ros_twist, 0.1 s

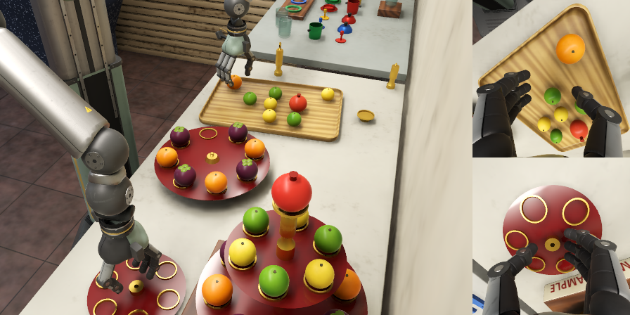R 603 -331 846, 0 0 -100, -5 100 0, 43, tips 0 -32 145, 23 29 146, 0 29 146, -23 29 146. L 225 359 890, 1 0 -100, 12 99 0, 68, tips 0 44 145, 23 -42 146, 0 -42 147, -23 -41 146. Base. Camera 1129 -557 1585, -55 55 -63, 71 70 0

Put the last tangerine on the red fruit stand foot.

right_twist: {linear: {x: -0.002, y: 0.003, z: 0.002}, angular: {x: 0.00, y: 0.00, z: 0.00}}
right_gripper: {position: 0.043}
right_thumb: {thumb_x: 0.000, thumb_y: 0.000, thumb_z: 0.000}
right_index: {index_x: 0.000, index_y: 0.000, index_z: 0.000}
right_middle: {middle_x: 0.000, middle_y: 0.000, middle_z: 0.000}
right_ring: {ring_x: 0.000, ring_y: 0.000, ring_z: 0.000}
left_twist: {linear: {x: -0.141, y: 0.101, z: -0.056}, angular: {x: 0.00, y: 0.00, z: 0.11}}
left_gripper: {position: 0.068}
left_thumb: {thumb_x: 0.000, thumb_y: 0.000, thumb_z: 0.000}
left_index: {index_x: 0.000, index_y: 0.000, index_z: 0.000}
left_middle: {middle_x: 0.000, middle_y: 0.000, middle_z: 0.000}
left_ring: {ring_x: 0.000, ring_y: 0.000, ring_z: 0.000}
cmd_vel: {linear: {x: 0.000, y: 0.000}, angular: {z: 0.00}}
